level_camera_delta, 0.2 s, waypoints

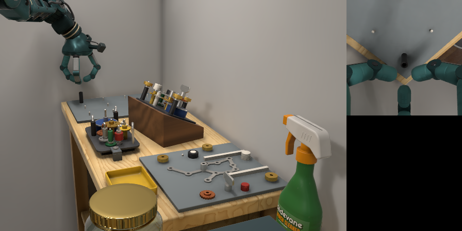R -298 305 1209, 1 100 -1, -81 0 -58, 22, tips 0 -20 136, 17 10 136, -17 10 136. Base. Camera 379, 0 32 95, 100 -1 0

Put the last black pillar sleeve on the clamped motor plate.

R499505500501501500501i500500500m500500500 B500500500
